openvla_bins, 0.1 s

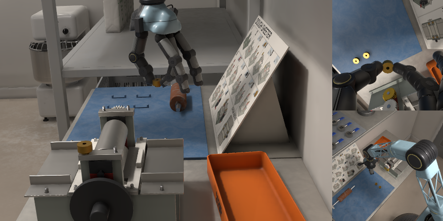R -21 -80 1147, 5 94 35, 83 15 -53, 17, tips 0 -21 175, 30 95 176, 0 19 177, -30 95 176. Camera 503, -4 -94 -35

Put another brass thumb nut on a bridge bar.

126 119 114 126 99 118 4 128 128 128 128 128 128 128 128 128 128 128 128
